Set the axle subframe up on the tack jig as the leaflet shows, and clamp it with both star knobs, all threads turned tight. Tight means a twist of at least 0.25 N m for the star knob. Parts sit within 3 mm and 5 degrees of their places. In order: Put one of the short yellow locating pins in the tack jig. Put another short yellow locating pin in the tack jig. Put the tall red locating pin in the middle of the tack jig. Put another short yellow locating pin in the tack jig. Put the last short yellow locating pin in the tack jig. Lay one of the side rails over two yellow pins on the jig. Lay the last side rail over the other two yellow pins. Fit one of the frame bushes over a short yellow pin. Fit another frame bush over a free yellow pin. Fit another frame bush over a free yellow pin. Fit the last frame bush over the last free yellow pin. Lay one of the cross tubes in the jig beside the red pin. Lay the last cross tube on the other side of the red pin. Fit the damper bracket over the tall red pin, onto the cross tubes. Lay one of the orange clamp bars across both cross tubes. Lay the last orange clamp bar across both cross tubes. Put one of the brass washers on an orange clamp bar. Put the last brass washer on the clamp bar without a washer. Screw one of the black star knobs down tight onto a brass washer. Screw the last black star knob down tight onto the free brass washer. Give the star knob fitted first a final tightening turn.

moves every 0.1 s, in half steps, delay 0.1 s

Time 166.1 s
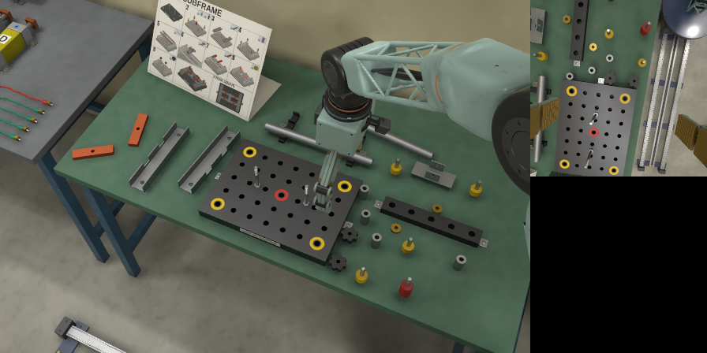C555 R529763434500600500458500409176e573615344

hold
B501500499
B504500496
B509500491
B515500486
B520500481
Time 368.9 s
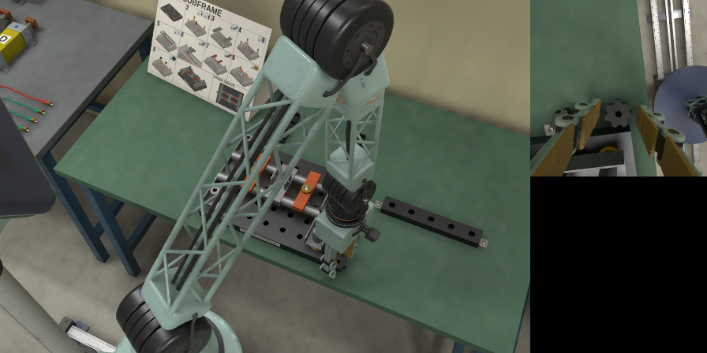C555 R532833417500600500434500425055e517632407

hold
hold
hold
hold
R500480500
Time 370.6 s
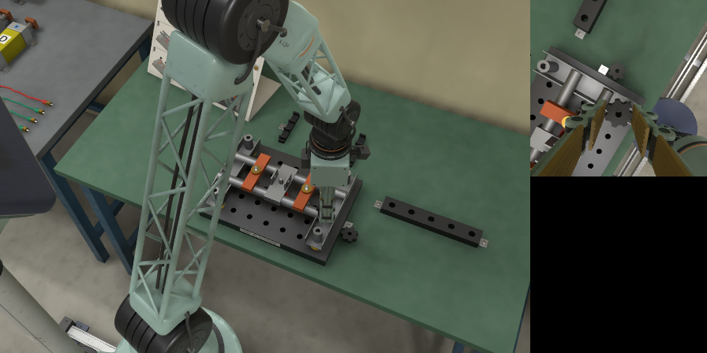C555 R522798438501600498500498400044e481612395

R467500574504430504500
R469502570504432504500
R473504566504438504500
R480512552502454502500
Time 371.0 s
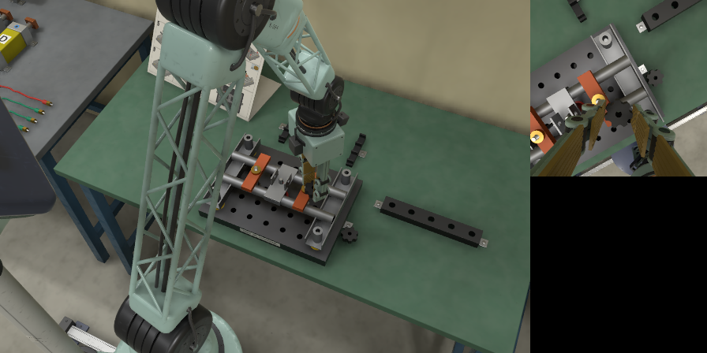C555 R515797454501600498550498413044e478614403

R486518531502470502500
R493514515
R498504504504496502500
hold
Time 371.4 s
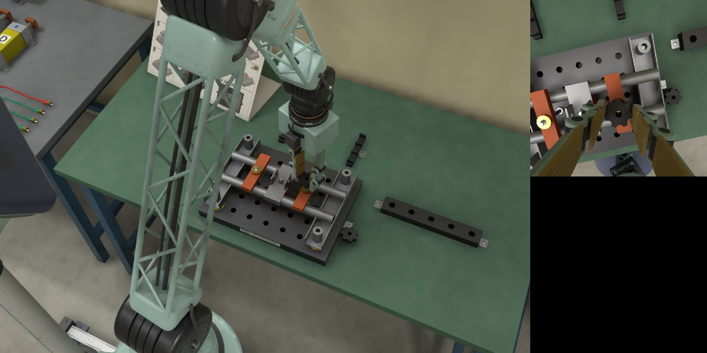C555 R512800461500600499570499428044e478616409

hold
R500504500
R502508502
R502510502
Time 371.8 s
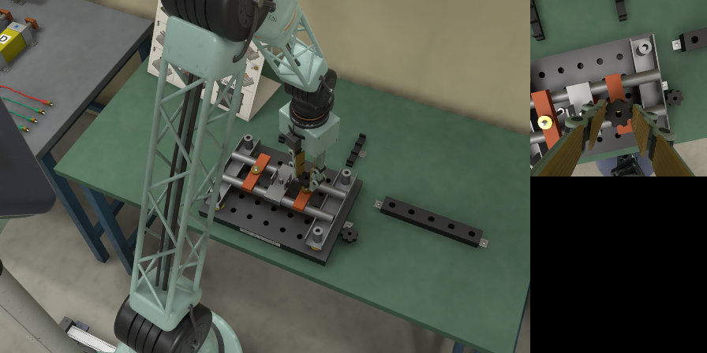C555 R512800461500600500570500428044e478616408

R500512500
R500512500
R500512500
R500510500
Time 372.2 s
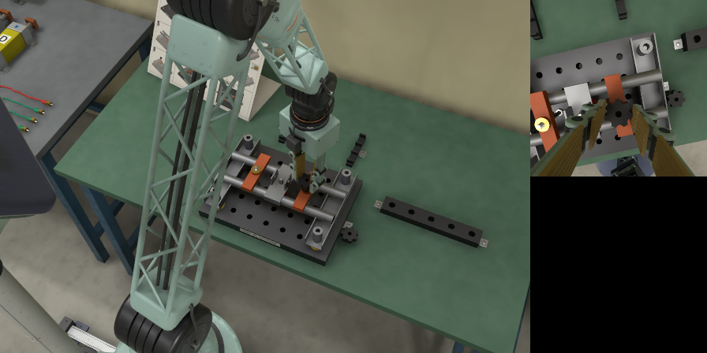C555 R512803461500600500570500428044e480617411

R500508500
hold
hold
R500504500500534500500
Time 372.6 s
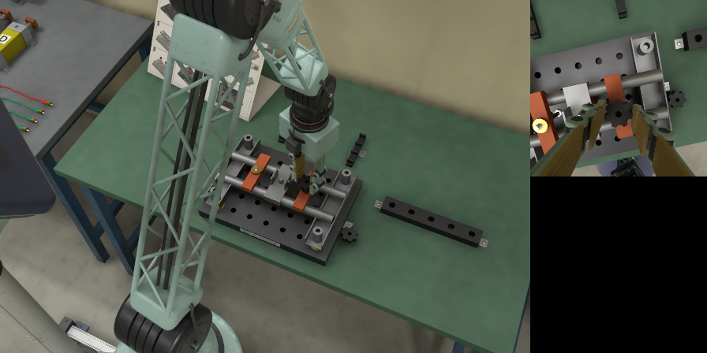C555 R512804461500600500570500428044e480618411

R500502500500568500500
R500502500500584500500
R500502500500584500500
R500502500500584500500
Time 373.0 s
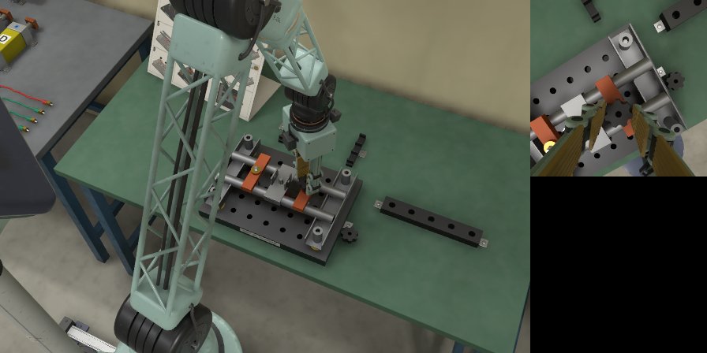C555 R512804461500600500536500407044e480618411

R500502500500584500500
R500502500500586500500
R500502500500584500500
R500502500500584500500
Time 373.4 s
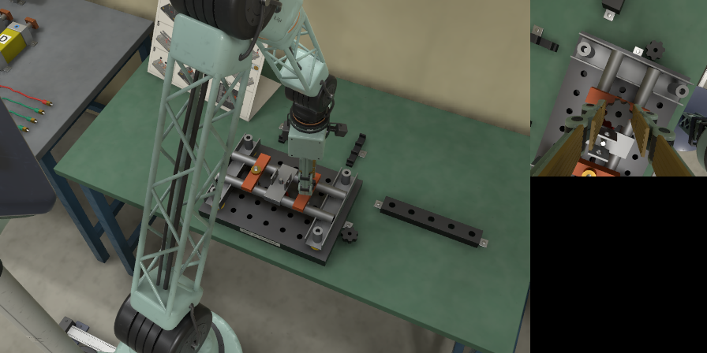C555 R512804461500600500474500403044e480618411

R500502500500584500500
R500502500500584500500
R500502500500584500500
R500502500500584500500
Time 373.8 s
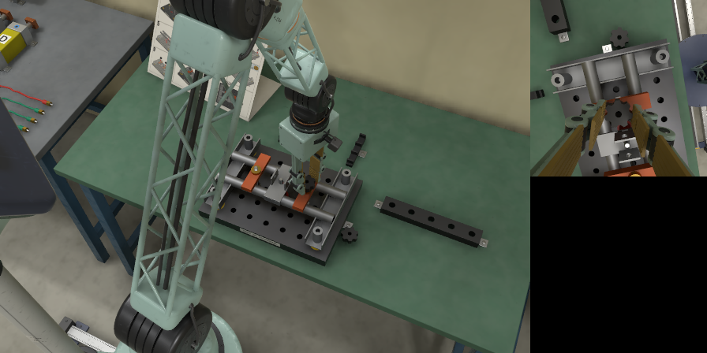C555 R512804461500600500423500436044e480618411

R500502500500584500500
R500502502500584500500
R500502502500584500500
R500502502500582500500
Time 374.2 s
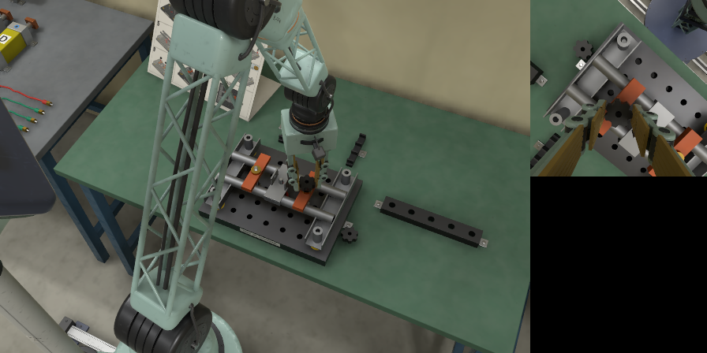C555 R512804461500600500400500493044e480618411

R500502502500582498500
R500502502500580500500
R500502502502580500500
R500502502500582498500
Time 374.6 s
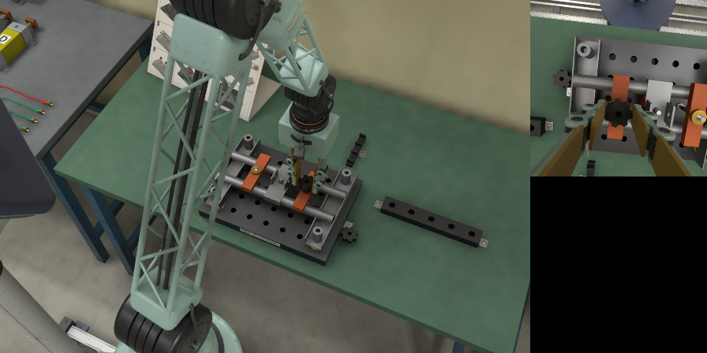C555 R512804461499600500414500551044e480618411

R502502502500584498500
R502502502500584500500
R502502502500584500500
R502502502500584500500
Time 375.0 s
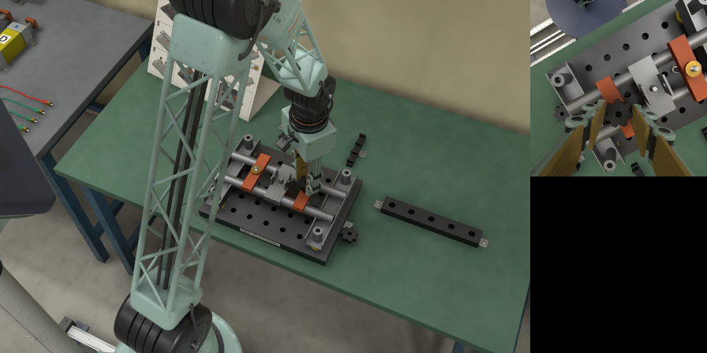C555 R512804461500600500467500594044e480618411

R502502502500584498500
R502502502500584500500
R502502502500584500500
R502502502500584500500
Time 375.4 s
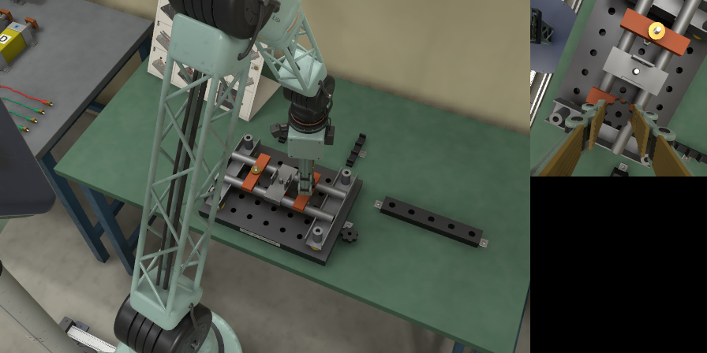C555 R512804461500600500521500598044e480618411

R502502500500584498500
R502502500500584500500
R502502500500584500500
R502502500500584500500
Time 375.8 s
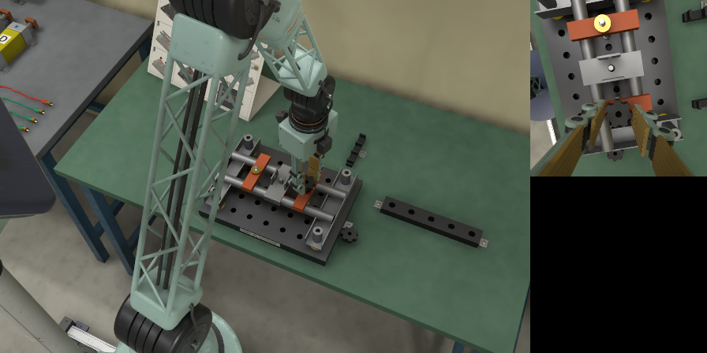C555 R512804461500600500574500567044e480618411

R502502500500584500500
R502502500500584500500
R502502500500584500500
R502502500500584500500
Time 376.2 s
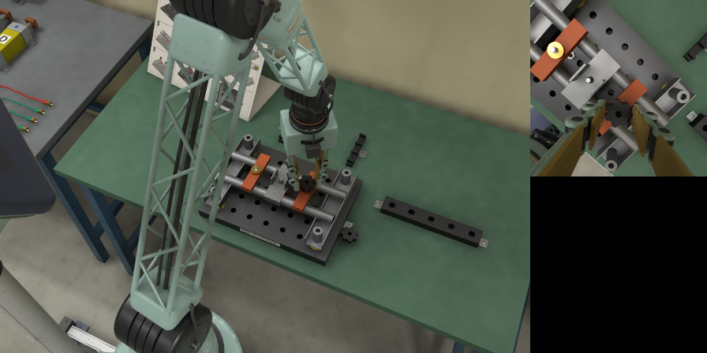C555 R512804461500600500599500511044e480618411

R502502500500572500500
R502502500500540500500
hold
hold
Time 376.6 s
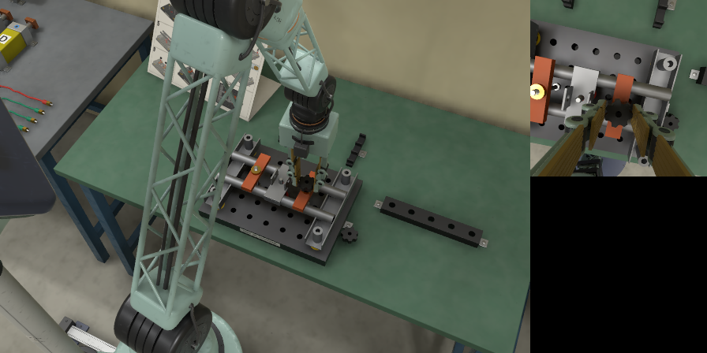C555 R512804461500600500593500463044e480618411

R500502500500500500512
hold
hold
hold
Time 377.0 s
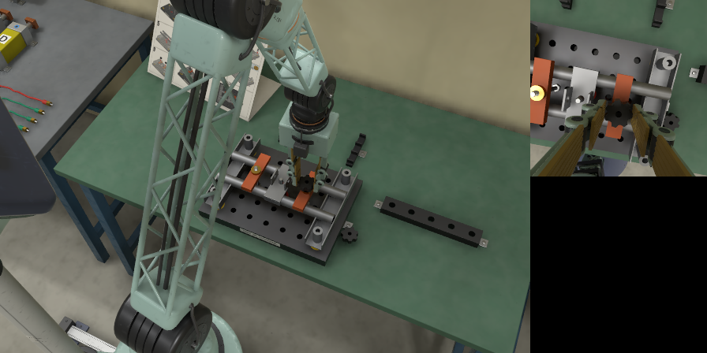C555 R512805461500600500593500463048e480618411

hold
hold
R500500500500498500500
R500500500500472500500
R500500500500440500500
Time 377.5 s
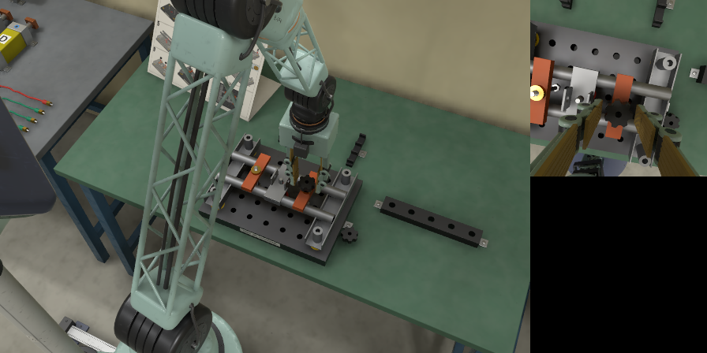C555 R512805461500600500593500463057e480618412

R500500498500422500500
R500500498500418500500
R500500500500418500500
R500500500500418500500
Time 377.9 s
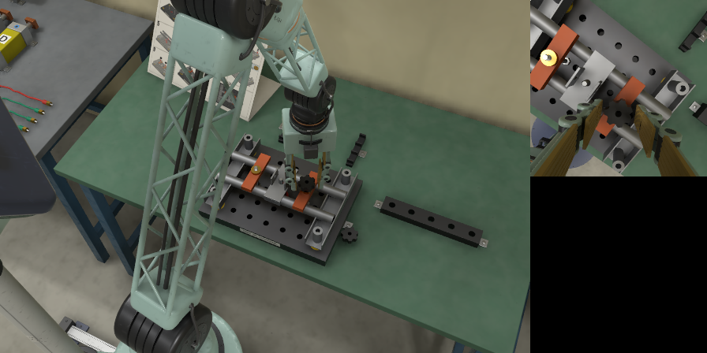C555 R512805461500600500599500514056e480618412

R500500500500418500500
R500500500500418500500
R500500500500418500500
R500500500500418500500
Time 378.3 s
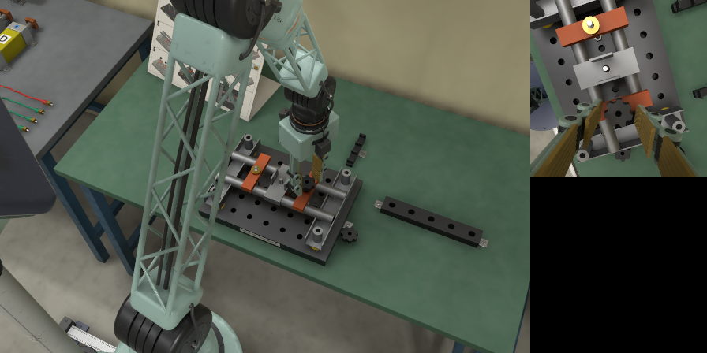C555 R512805461500600500572500569056e480618412

R500500500500420500500
R500500500500420500500
R500500500500418500500
R500500500500418500500
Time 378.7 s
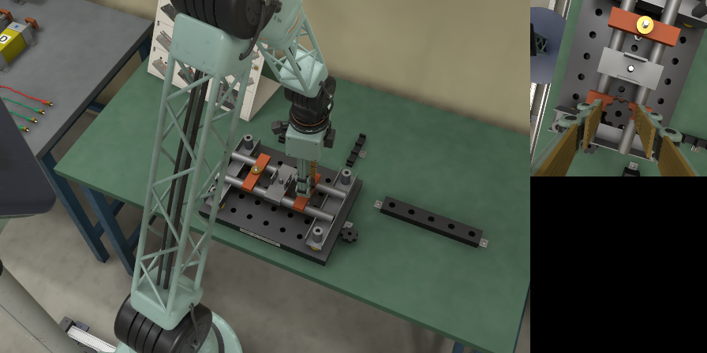C555 R512805461500600500520500598056e480618411

R500500500500420500500
R500500500500420500500
R502500500500418500500
R502500500500418500500
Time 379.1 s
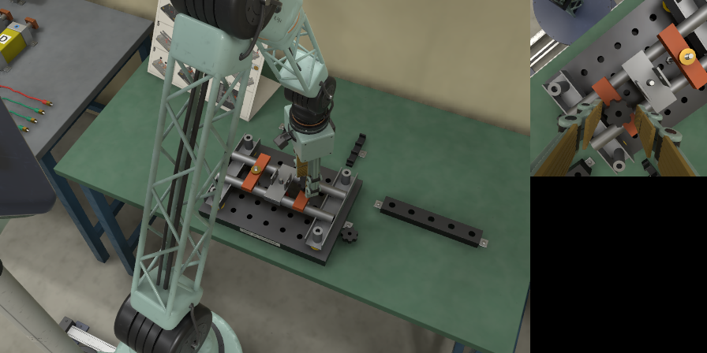C555 R512805461500600500460500592056e480618411

R500500500500418500500
R498500500500418500500
R500500500500418500500
R500500500500420500500
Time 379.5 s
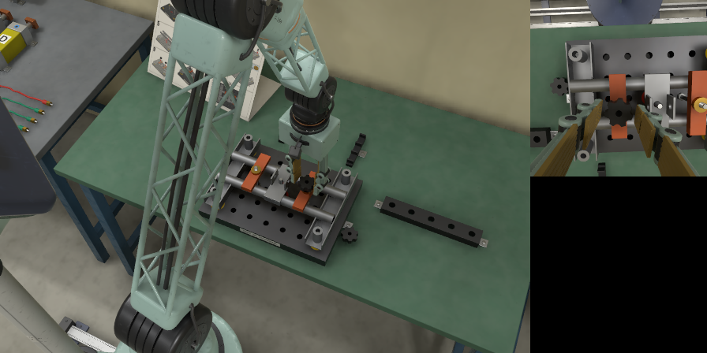C555 R512805461500600500414500551056e480618411

R500500500500420500500
R500500500500418498500
R500500500500418498500
R500500500500418500500
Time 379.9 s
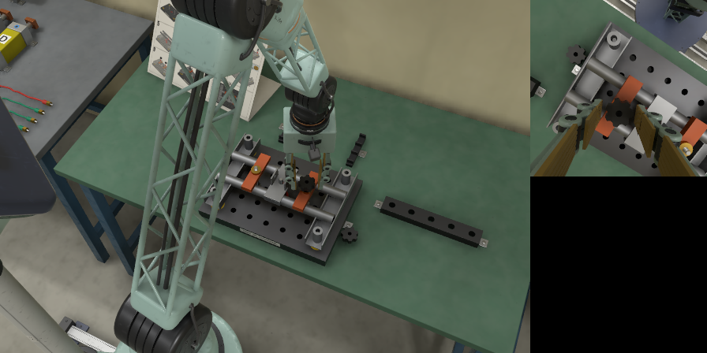C555 R512805461500600500400500493057e480618411

R500500500500418500500
R500500500500420500500
R500500500500420500500
R502500500500418500500
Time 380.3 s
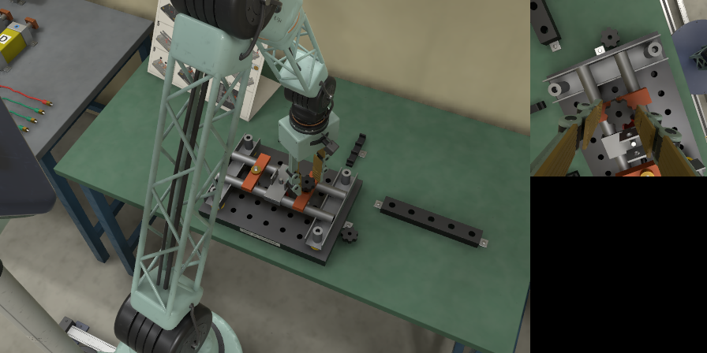C555 R512805461500600500423500437057e480618411

R500500500500418500500
R500500500500420500500
R500500500500420500500
R500500500500418500500
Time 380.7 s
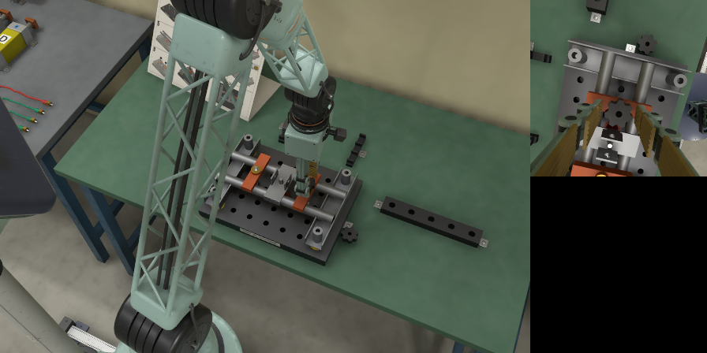C555 R512805461500600500473500404056e480618411

R500500500500418500500
R500500500500418500500
R500500500500434500500
R500500500500466500500
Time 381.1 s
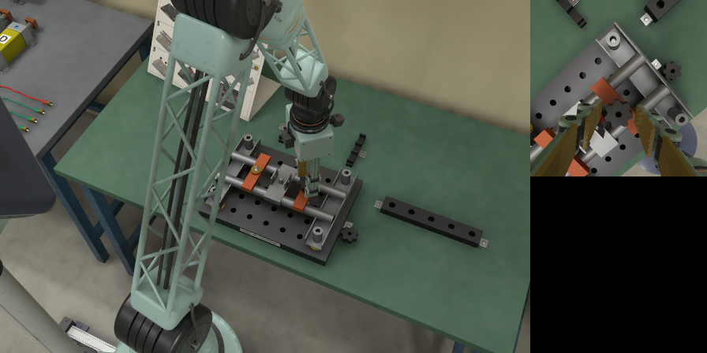C555 R512805461500600500534500406056e480618412

hold
hold
R500500500500502500476
hold
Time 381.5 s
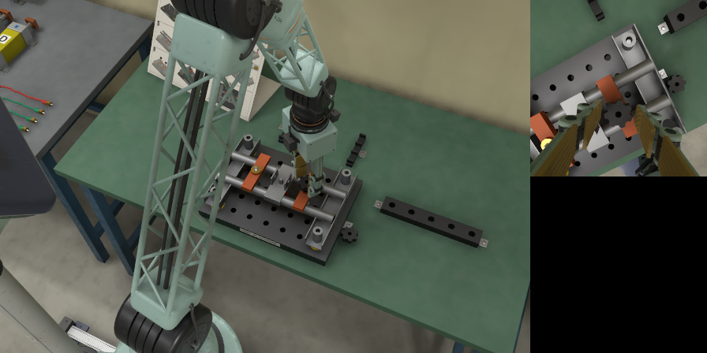C555 R512805461500600500548500412057e480618412

hold
hold
hold
hold
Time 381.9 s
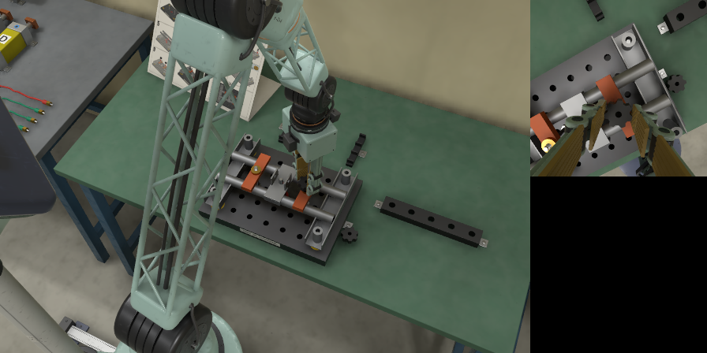C555 R512805461500600500547500412044e480618412

R500500500500516500500
R500500500500548500500
R500500500500572500500
R500500500500580500500
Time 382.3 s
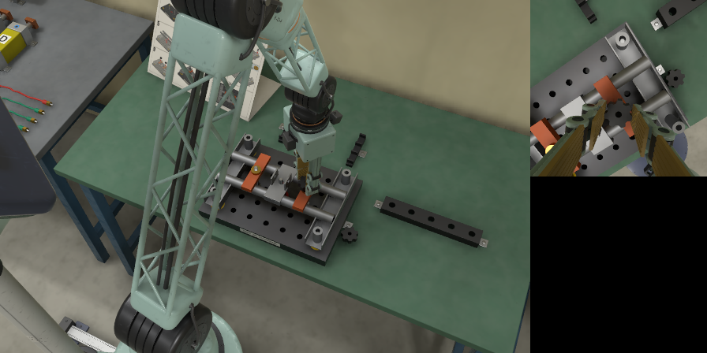C555 R512805461500600500533500406043e480618412

R500500500500582500500
R500500500500582500500
R500500500500582500500
R500500502500582500500
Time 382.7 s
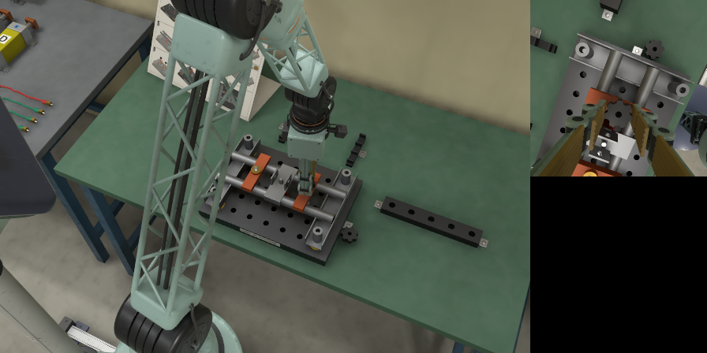C555 R512805461500600500466500406043e480618411

R500500502500582500500
R500500502500582500500
R500500502500582500500
R500500502500582500500
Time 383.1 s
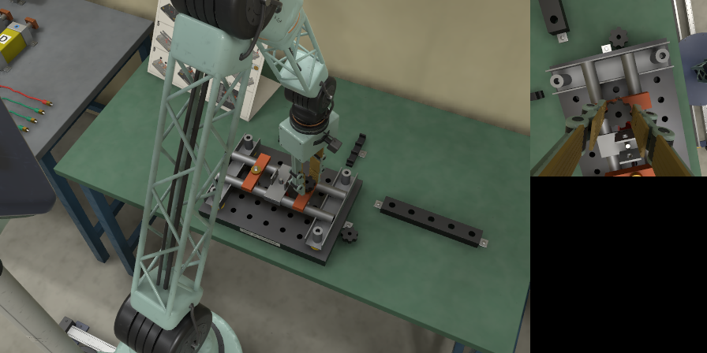C555 R512805461500600500422500437043e480618411

R500500502500580500500
R500500502500580500500
R500500502500582500500
R500500502500582500500
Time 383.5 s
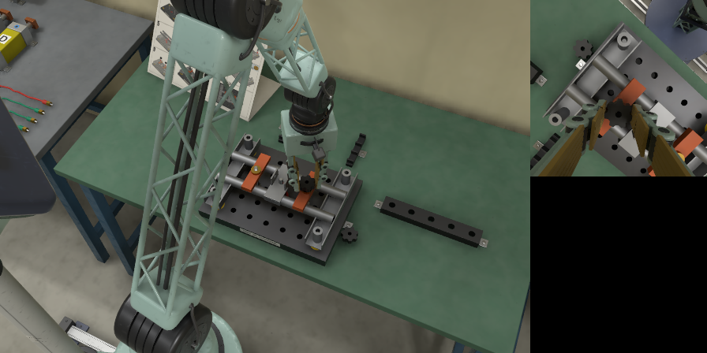C555 R512805461500600500400500493043e480618411

R502500502500582500500
R502500502500582500500
R502500502500582500500
R502500502500582500500
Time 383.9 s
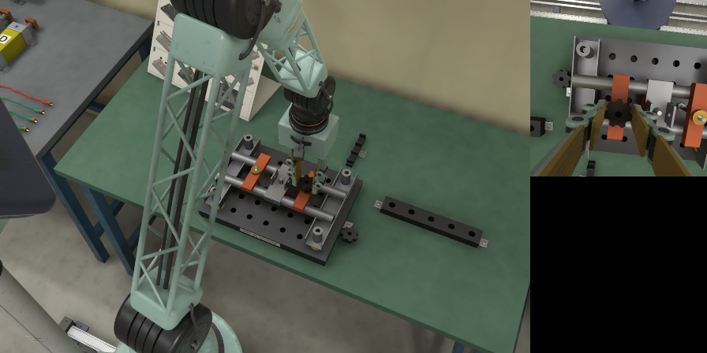C555 R512805461500600500419500558043e480618412

R502500502500582500500
R502500502500582500500
R502500502500580500500
R502500502500580500500
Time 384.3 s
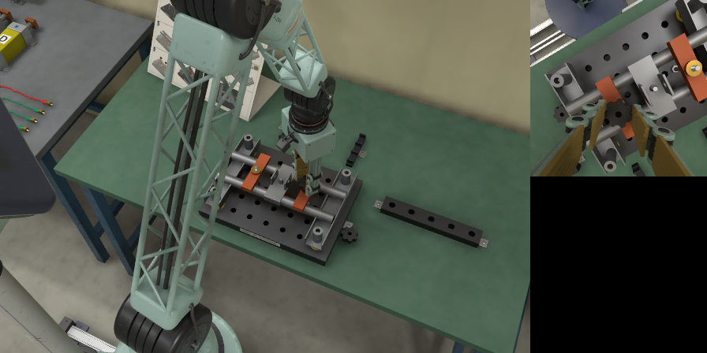C555 R512805461500600500460500592043e480618412

R504500502500582500500
R504500502500582500500
R504500500500582500500
R504500500500582500500
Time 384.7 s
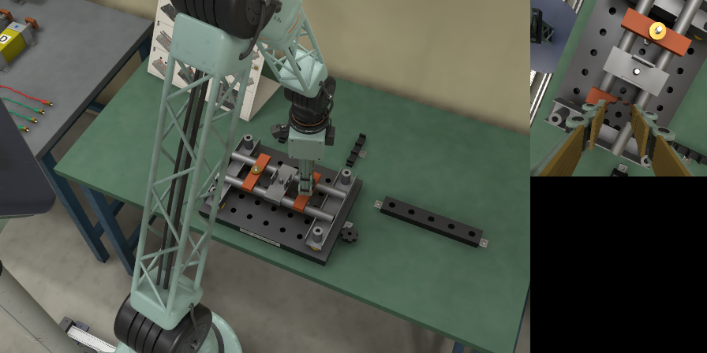C555 R512805461500600500520500598043e480618412

R502500500500582500500
R502500500500582500500
R502500500500582500500
R502500500500582500500
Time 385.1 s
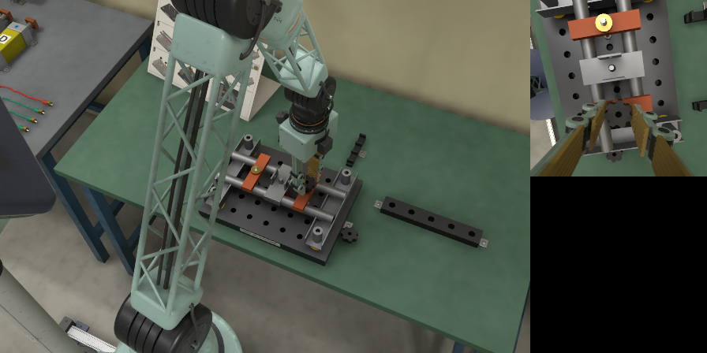C555 R512805461500600500573500568043e481618412

R502500498500582500500
R502500498500580500500
R502500498498580500500
R502500498498582500500
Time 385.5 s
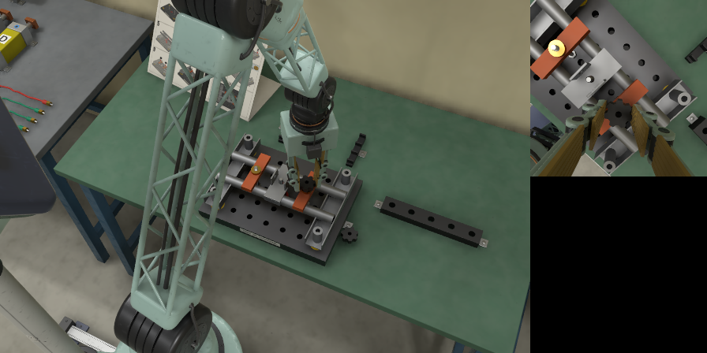C555 R512805461500600500599500514043e481618412

R502500498500576500500
R500500498500548500500
hold
hold
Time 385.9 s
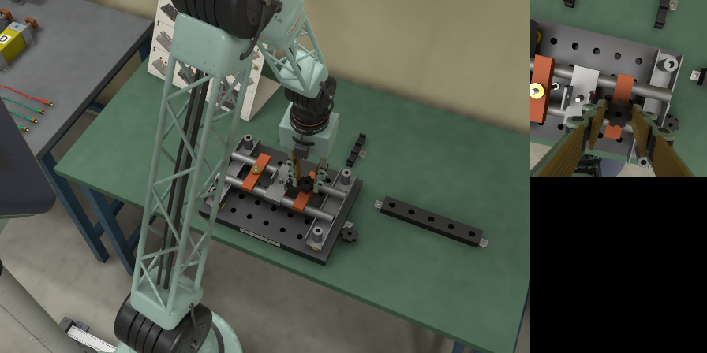C555 R512805461500600500593500464043e481618412

hold
R500500498498500500513
hold
hold
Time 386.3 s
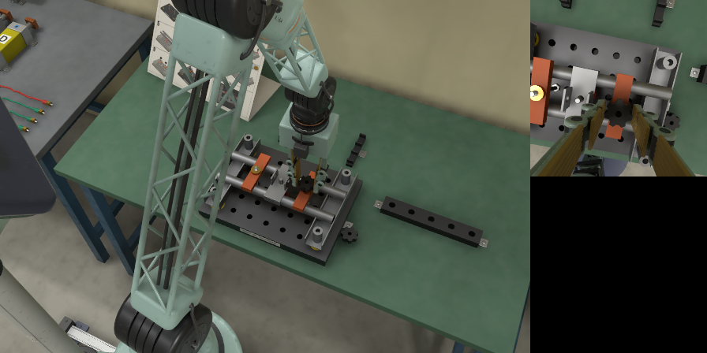C555 R512805461500600500593500462051e481618412

R500500500
R500500500500480500500
R500500500500448500500
R500500500500426500500
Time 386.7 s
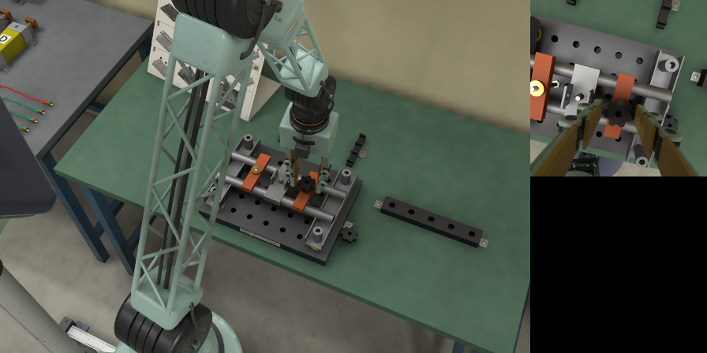C555 R512805461500600500596500473057e481618412

R500500500500418500500
R500500500500418500500
R500500500500418500500
R500500500500418500500
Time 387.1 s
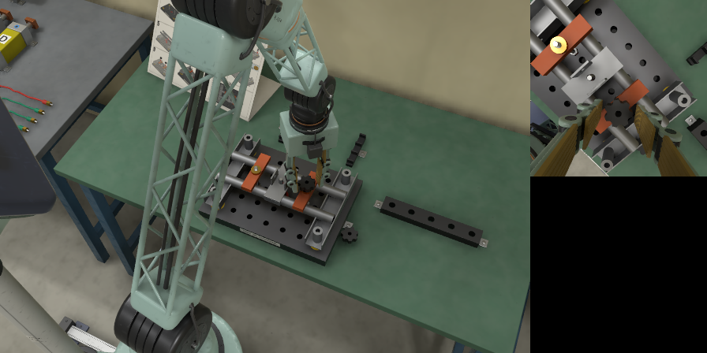C555 R512805461500600500595500532056e480618412

R500500500500420500500
R500500500500420500500
R500500500500418500500
R502500500500418500500
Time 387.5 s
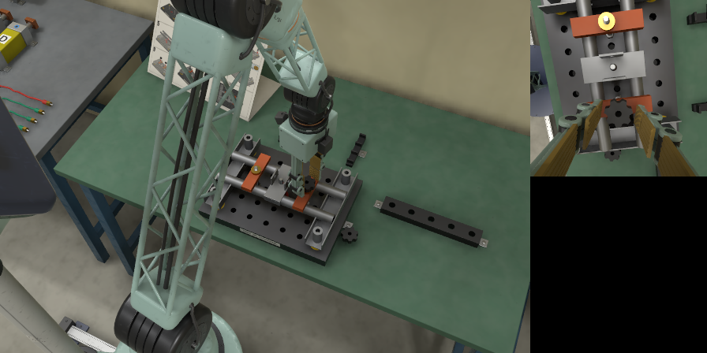C555 R512805461500600500559500581056e480618412

R502500500500418500500
R500500500500418502500
R500500500500418500500
R500500500500420500500
